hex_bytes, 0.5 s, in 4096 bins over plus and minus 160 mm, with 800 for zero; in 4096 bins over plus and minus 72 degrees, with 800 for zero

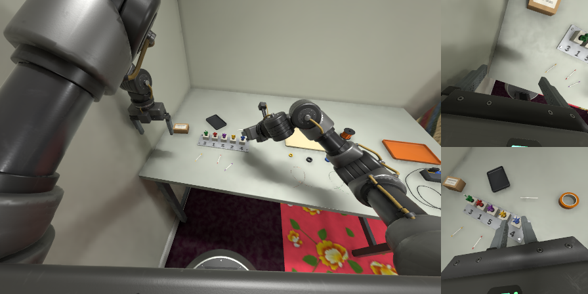R 120 480 500, -31 72 62, 89 0 45, 28. L -256 428 451, 0 100 0, 100 0 -3, 110. Camera 582, 0 76 65, 100 0 0

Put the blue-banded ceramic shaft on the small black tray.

7918039A1800800800D10800800800800800800000
